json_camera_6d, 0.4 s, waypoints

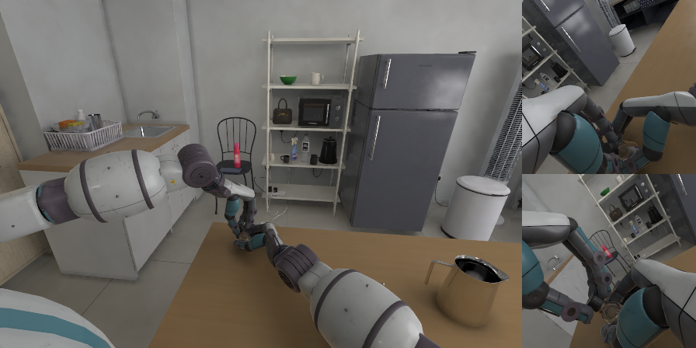R -66 205 783, -85 22 47, 37 -37 85, 3, tips 20 46 150, 30 70 151, 7 68 150. L -60 153 757, 0 92 40, -67 30 -68, 15, tips 22 -37 154, 30 -75 154, 5 -70 155. Camera 530, 0 -92 -40
{"right": {"position": [-0.066, 0.205, 0.783], "rotation": [-0.364, -0.902, -0.230, 0.373, -0.368, 0.852], "gripper": 0.003, "thumb": [0.020, 0.046, 0.150], "index": [0.030, 0.070, 0.151], "middle": [0.007, 0.068, 0.150]}, "left": {"position": [-0.060, 0.153, 0.757], "rotation": [0.744, 0.266, -0.613, -0.668, 0.300, -0.681], "gripper": 0.015, "thumb": [0.022, -0.037, 0.154], "index": [0.030, -0.075, 0.154], "middle": [0.005, -0.070, 0.155]}}

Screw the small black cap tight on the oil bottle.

{"right": {"position": [-0.065, 0.205, 0.782], "rotation": [-0.364, -0.902, -0.231, 0.372, -0.368, 0.852], "gripper": 0.002, "thumb": [0.020, 0.046, 0.150], "index": [0.030, 0.070, 0.151], "middle": [0.007, 0.068, 0.149]}, "left": {"position": [-0.061, 0.153, 0.756], "rotation": [0.744, 0.267, -0.612, -0.668, 0.299, -0.681], "gripper": 0.000, "thumb": [0.021, -0.042, 0.152], "index": [0.030, -0.073, 0.154], "middle": [0.006, -0.067, 0.153]}}
